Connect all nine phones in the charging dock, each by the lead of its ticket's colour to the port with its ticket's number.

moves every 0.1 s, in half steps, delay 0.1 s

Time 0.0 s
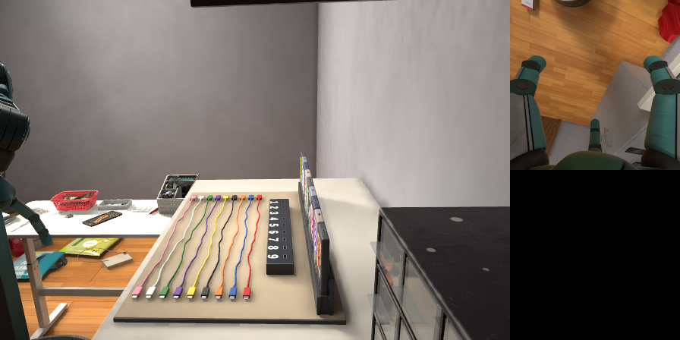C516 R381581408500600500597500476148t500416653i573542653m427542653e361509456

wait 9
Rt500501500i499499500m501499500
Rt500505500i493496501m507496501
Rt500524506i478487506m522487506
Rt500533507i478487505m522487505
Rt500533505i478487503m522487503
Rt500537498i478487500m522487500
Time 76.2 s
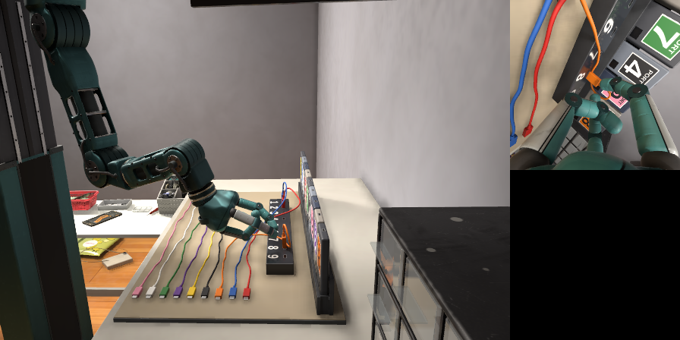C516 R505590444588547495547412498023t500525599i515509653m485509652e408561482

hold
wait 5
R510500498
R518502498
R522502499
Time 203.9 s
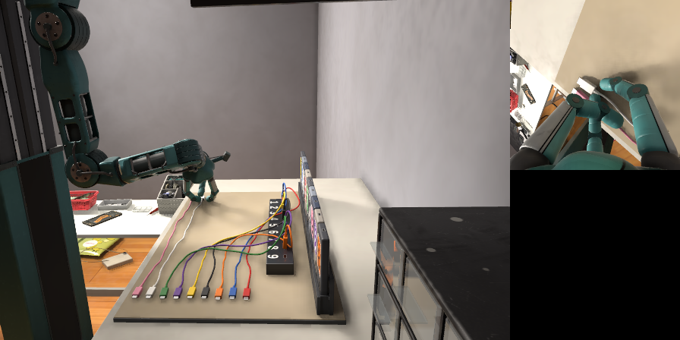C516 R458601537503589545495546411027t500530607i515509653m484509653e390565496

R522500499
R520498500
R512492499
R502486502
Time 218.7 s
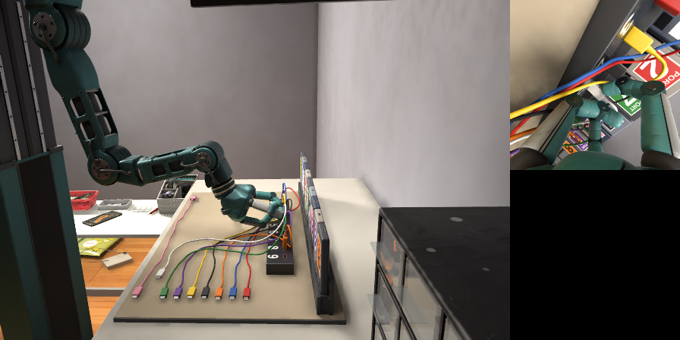C516 R515596472590544493544410502026t500529608i517510638m486508638e407562491

R492500502i498499501m502499501
R484498501t500499500
R476494501
R469492500i498499501m502499501
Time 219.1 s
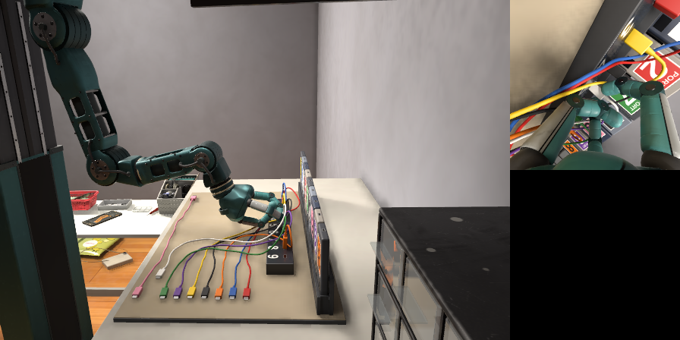C516 R513596473590544493544410503025t500528608i516509639m487508639e405563492

R460490503502500502500t500500499i498499501m502499501
R458486503505500503500t500501498i498499501m502499501
R480480504507502505500t500501498i498499501m502499501
R509476502509502504500t500501498i498499501m502499501
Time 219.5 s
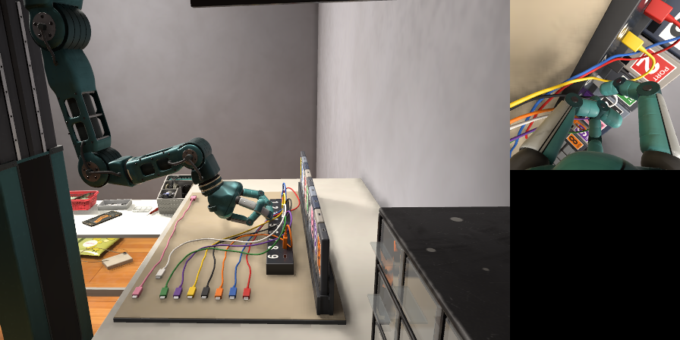C516 R505594473589545494545411501022t500528607i514508641m489506640e399564493

R519482502507500503500t500500498i498499501m502499501
Ri498499500m502499500
R500500500t500499500i498499501m502499501
Rt500499500i498499500m502499500
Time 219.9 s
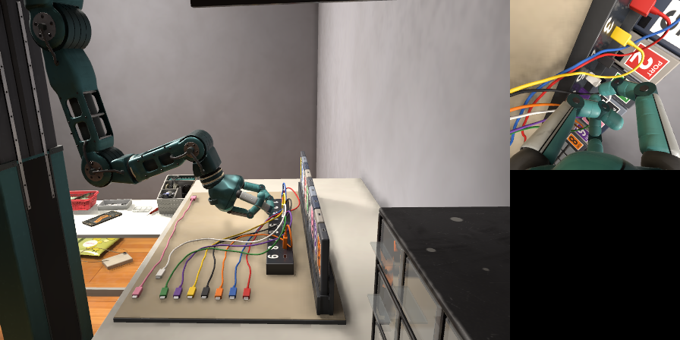C516 R507591474588547495547412497019t500528605i512507642m491505641e402563492

Ri498499500m502499500
Rt500500499i498499501m502499501
Rt500501500i498499504m498501505
Rt500502501m497502505
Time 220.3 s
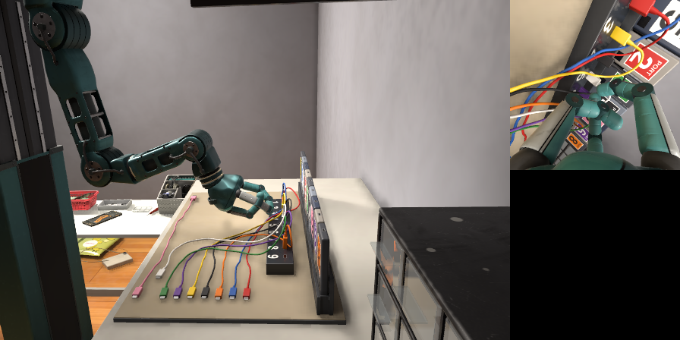C516 R507591474588547495547412497015t500528604i510506642m493504641e402563492

Ri501501505m496502506
Rt500501502i504502505m496503505
Ri505503505m495503505
Ri504502504m496502504
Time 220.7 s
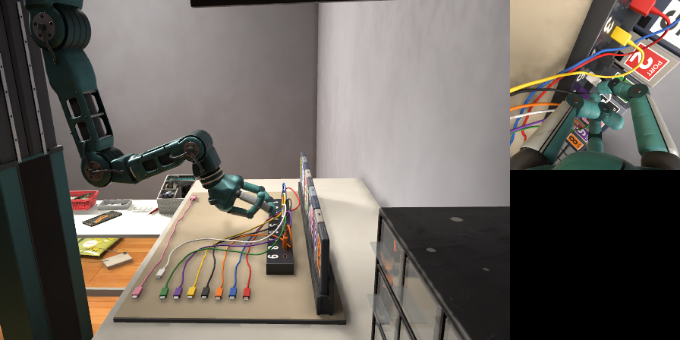C516 R507591474588547495547412497020t500530606i511506648m489507649e402563492

Rt500500499
Rt500500498
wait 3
Rt500500501
Rt500500502
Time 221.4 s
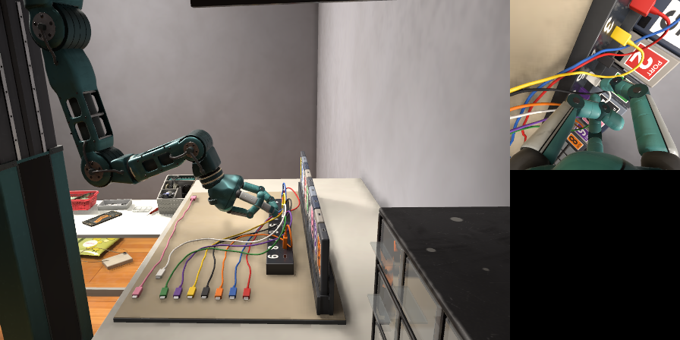C516 R507591474588547495547412497027t500530606i515509652m485509653e402563492

hold
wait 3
R478496501
R458488503502502500500
R451472509512510497500
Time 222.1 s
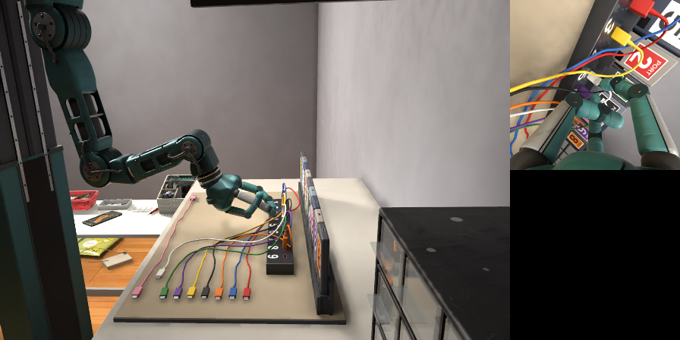C516 R504590474588547495547412497027t500530607i515509652m485509653e401564492

R462458514522518495500
R476458520529522494500t500500499
R487466523532522495500
R493474524532522497500
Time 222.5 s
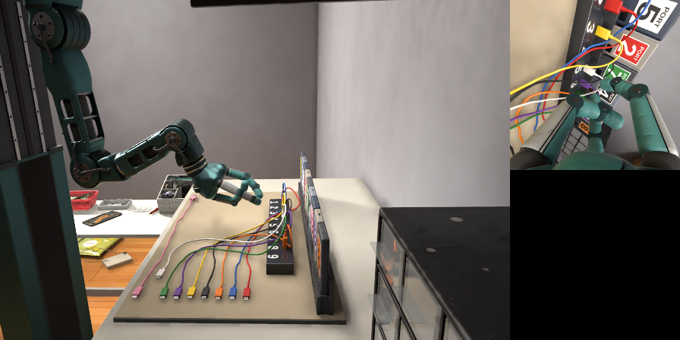C516 R497583477589545491542412478027t500530606i515509652m485509653e394565494

R493476524533522499500t500500501
R491480526533522499500t500500501
R492484528533522501500
R490486529533520503500
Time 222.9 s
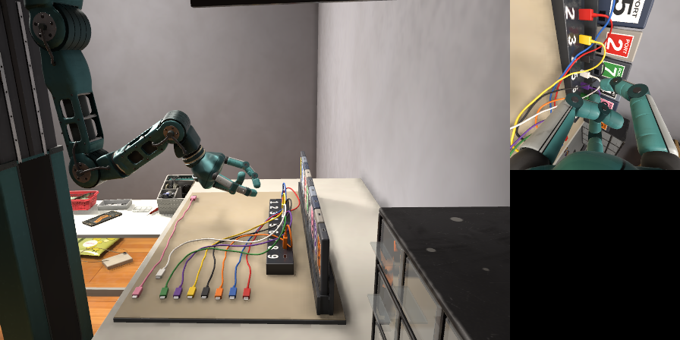C516 R495578482588547487536420452027t500530607i515509652m485509653e393565494

R490488531536520505500t500500499
R489492533534518507500
R487494534535518509500
R483496534535516511500
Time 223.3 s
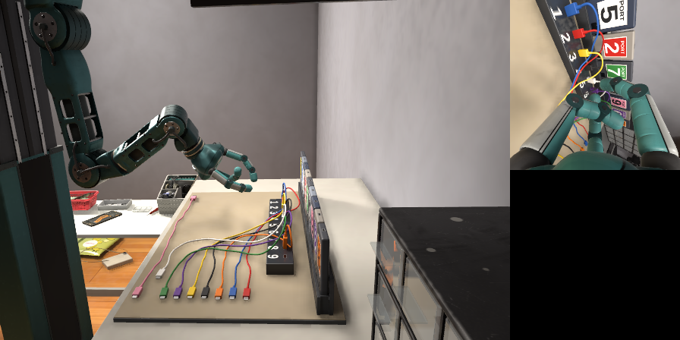C516 R493576488584552487530433432027t500530606i515509652m485509653e393565495

R481498537534516513500t500500501
R480500541534514515500
R480502541534514517500
R476502542533514519500t500500499
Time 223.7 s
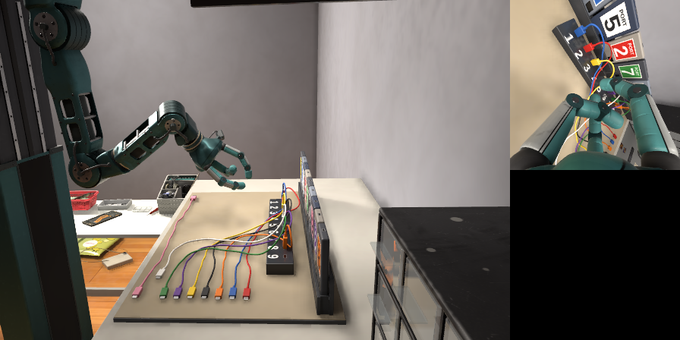C516 R489576497577563492526458413027t500530607i515509652m485509653e392565495

R475502544531512520500
R471504545531510520500
R469506546531510522500t500500501
R467506546530510524500
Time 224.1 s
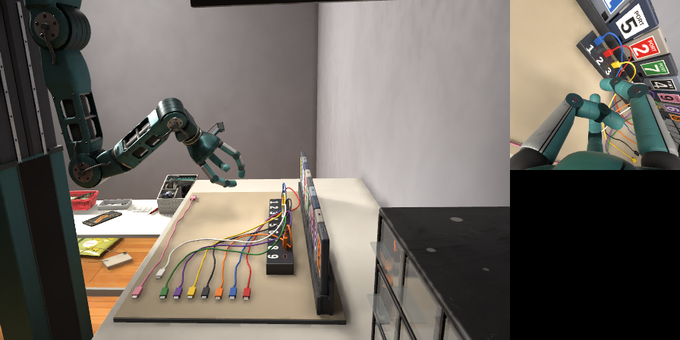C516 R483577506567574501522482404027t500530606i515509652m485509653e392565495

R465504548530508526500
R463506547529508529500
R461506547527506529500t500500499
R459506548525506531500
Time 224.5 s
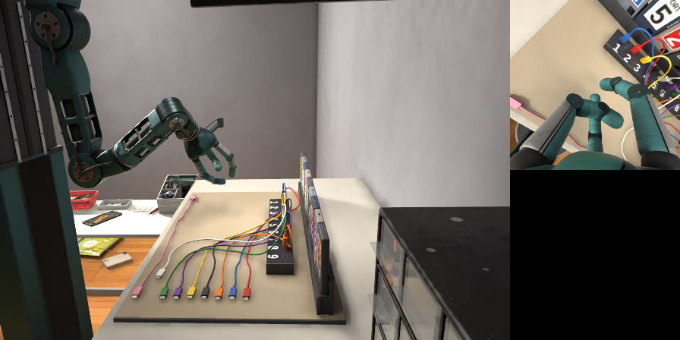C516 R476579516553584513516505402027t500530607i515509652m485509653e392565496

R457506546525504531500
R454508545525504531500
R452510545523504532500t500500501
R452512543522502534500
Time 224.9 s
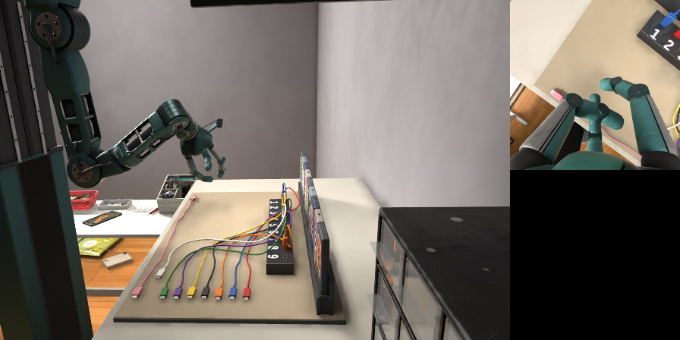C516 R466580526535590528510526404027t500530606i515509652m485509653e391565496

R450514542522500534500
R447524540520502535500t500500499
R446536536517502533500
R451556527514500528500
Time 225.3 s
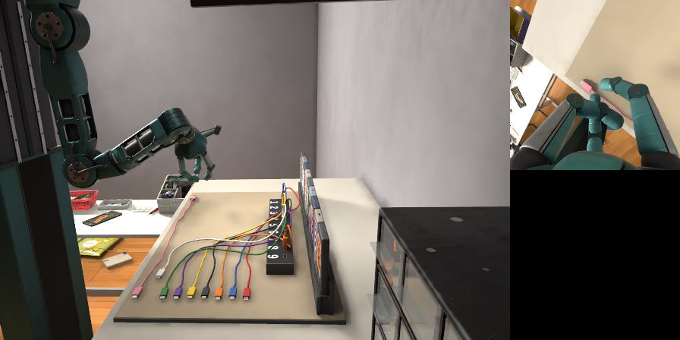C516 R456584535513591540500541409027t500530606i515509652m485509653e388565496

R460566515508500519500t500500501
R475548507504500509500
R492520502
R500502500500500500500
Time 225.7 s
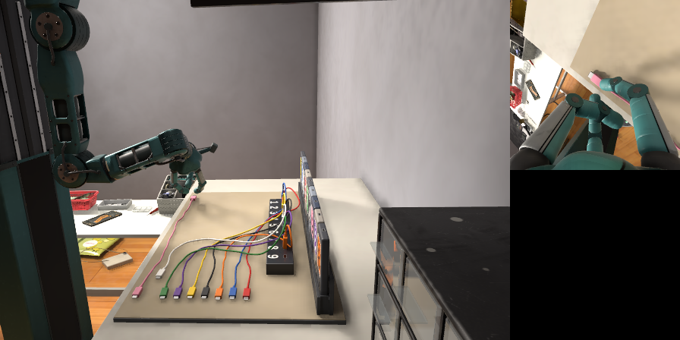C516 R448594539503589546495546411027t500530607i515509652m485509653e381565496

Rt500500499
hold
R500500500t500489510i502501492m498501492
R501506504t500463526i504502484m496502484
R500510508t500455528
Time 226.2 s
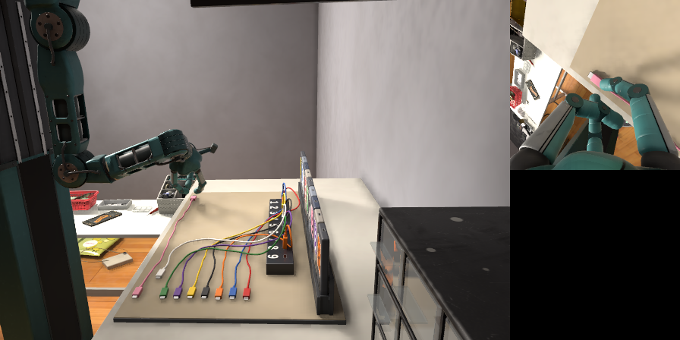C516 R448595539503589545495546411025t500528608i515509651m485509651e381565496

R501514512
R501512512t500478509
R501512512500498500500
R500514510t500494502
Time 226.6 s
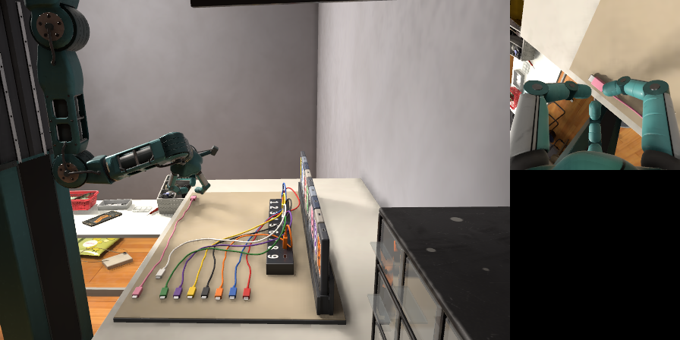C516 R449597541503589545495545411023t500483636i518511636m481511637e381565496

R499520506
R500524502t500500498
R500524500
R500522500
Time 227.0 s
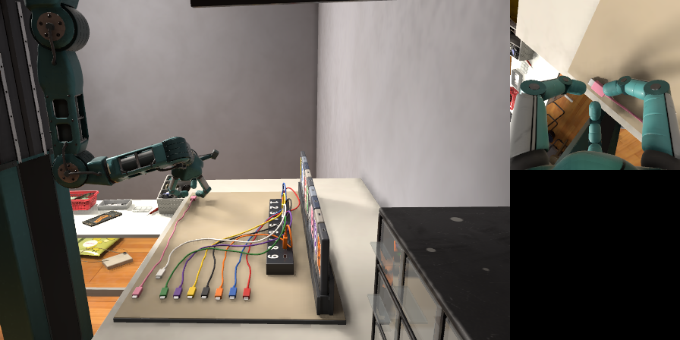C516 R449601542502589545496545411028t500477638i519511636m481511637e381565496

R500518500
R500512500
R500506500
hold
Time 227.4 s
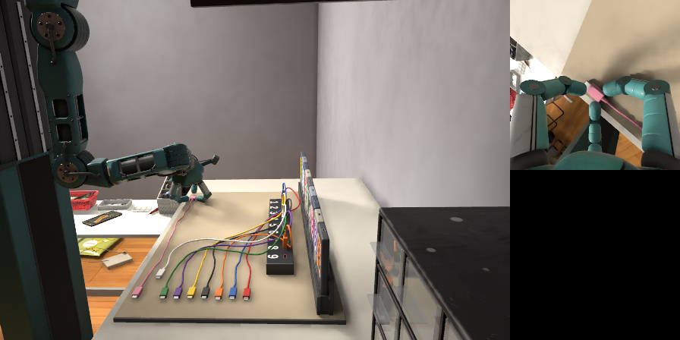C516 R449604542502589545496546411027t500478636i519511636m481511636e381565496

hold
Rt500506500i496498501m504498501
Rt500510500i492495501m508495501
Rt500505498i494496497m506496497
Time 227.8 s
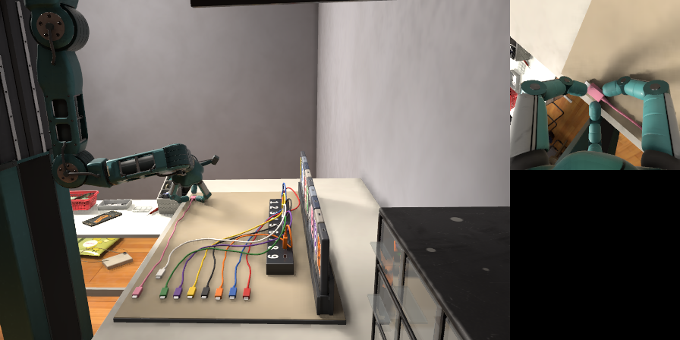C516 R448604542502589545496545411023t500481636i517510636m482510636e381565496

Rt500511492i485491488m516491488
Rt500515487i478487478m523487478
Rt500515488i476486476m525486476
Rt500507496m525486477
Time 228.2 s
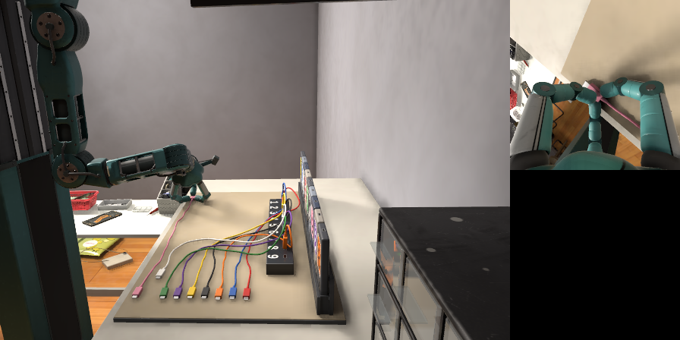C516 R448605542502589545496545411011t500493629i515509636m484509636e381565496

Rt500500502
Rt500498504i476486477
Ri477487478m524486478
Rt500499501i478487480m523487480
Rt500498501i479488481m522487481
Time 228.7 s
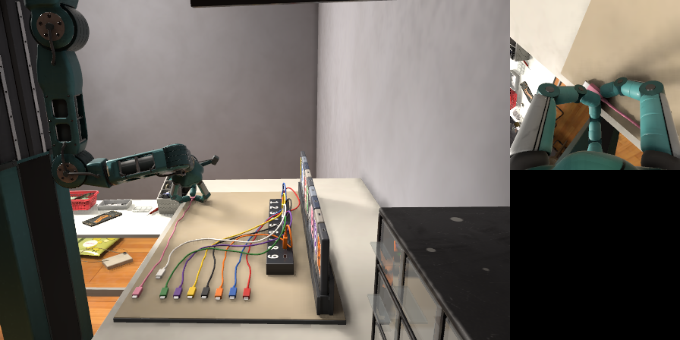C516 R448605542503589545496545411008t500498627i515509636m484509636e381565496

Rt500498501i480488482m521488482
Rt500498501i480489483m520488483
Rt500499500i480488482m521488482
Rt500501499i479488481m522487481
Rt500502498i478487479m523487479
Ri477487478m524486478
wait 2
Rt500500501i477487479m523487479
hold
Rm523487480
Ri478487480
Rt500499500i479488481m522487481
Rm521488482
Rt500499501i480488482
Ri479488481
Rt500501500i478487480m522487480
Rt500501499
hold
Rt500499500i479488481m522487481
hold
Rm521488482
Rm522487481
Rt500501499i478487480m523487480
Ri477487479m523487479
Rt500502499
Rt500501500
hold
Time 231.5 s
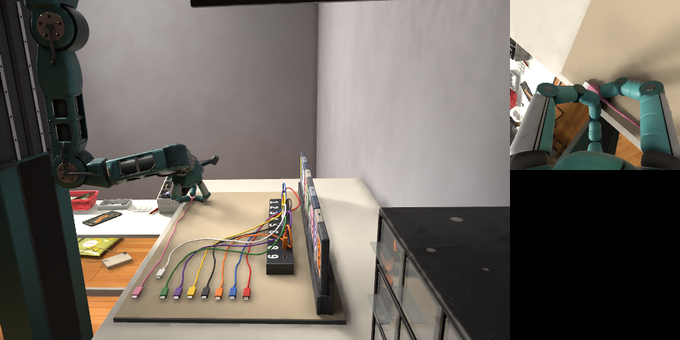C516 R448605542503589545496545411008t500498627i515509636m484509636e381565496

Rt500499501i478487480m523487480
Ri479488481m522487481
Rt500498501i479488482m521488482
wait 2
Rt500501500i479488481m522487481
Rt500502498i478487479m523487479
Ri477487479
Rt500501499
Rt500500501i478487480m523487480
Rt500499501
Rm522487481
Ri479488481
Rm521488481
Rm522488481
Rt500517494
hold
Rt500517492
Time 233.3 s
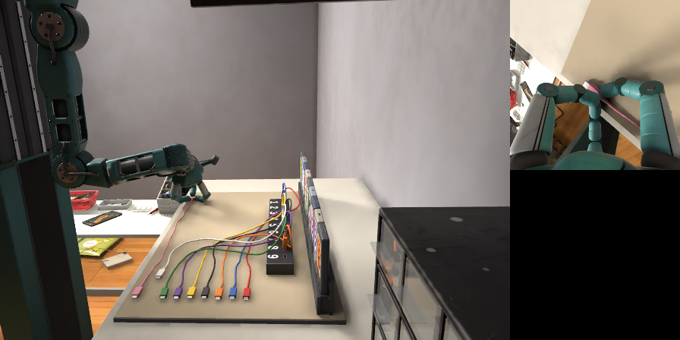C516 R448605542503589545496545411007t500501627i515509636m484509636e381565496

Rt500516487
Rt500515485
Rt500511488
hold
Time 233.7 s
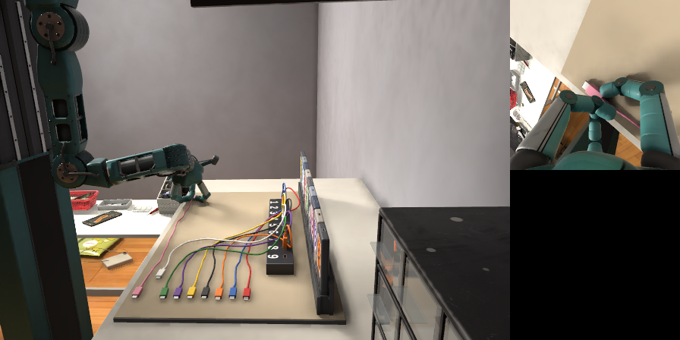C516 R448605542503589545496545411021t500521615i515509636m484509636e381565496

hold
hold
hold
R515478486
